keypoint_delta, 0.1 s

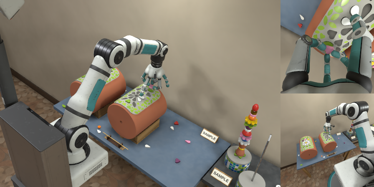R 109 1035 1414, -8 99 6, -55 -9 83, 22, tips 0 -19 132, 89 -29 145, 12 16 132, -11 15 133, -89 -29 145. Base. Camera 1298, 3 61 79, 100 -4 0

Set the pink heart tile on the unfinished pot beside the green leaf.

R472497503508499511512504475t500504497i500500500m497495497r501497498l499500500 B500500500
